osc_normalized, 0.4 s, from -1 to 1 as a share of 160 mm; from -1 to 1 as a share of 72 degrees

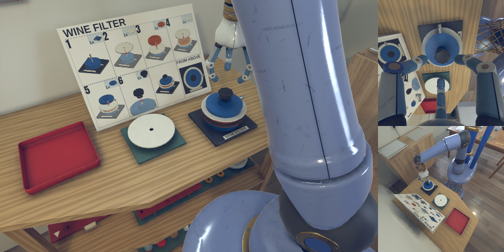R 422 -216 176, 0 0 -100, -69 72 0, 59, tips 0 -38 146, 33 19 147, -33 19 147. Base. Camera 64 228 526, 54 -46 -70, -65 -76 0

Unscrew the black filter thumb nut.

[-0.012, 0.012, -0.147, 0.000, 0.000, 0.000, 0.17, 0.000, 0.000, 0.000, 0.000, 0.000, 0.000, 0.000, 0.000, 0.000, 0.000, 0.000, 0.000]
